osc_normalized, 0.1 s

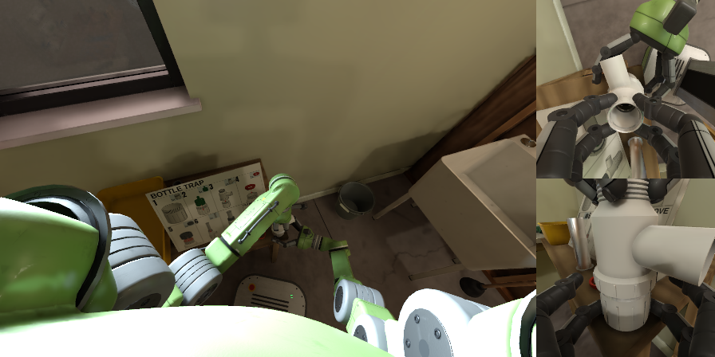R 366 17 830, 19 97 -14, 98 -19 0, 98, tips 19 -56 146, 18 58 146, -18 32 146, -18 -32 146. L 367 21 934, 0 0 -100, -97 -25 0, 15, tips 19 14 145, 18 -17 145, -18 -16 145, -18 16 145. Base. Camera 99 13 1674, 52 10 -85, 19 -98 0

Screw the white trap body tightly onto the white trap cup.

[0.000, 0.000, 0.000, 0.000, 0.000, 0.000, -0.55, 0.000, 0.000, 0.000, 0.000, 0.000, 0.000, 0.000, 0.000, 0.000, 0.000, 0.000, 0.000, -0.003, 0.002, -0.006, 0.000, 0.000, -0.299, 0.99, 0.000, 0.016, 0.013, 0.000, -0.022, 0.022, 0.000, -0.022, 0.022, 0.000, 0.025, 0.022, 0.000, 0.000, 0.000]
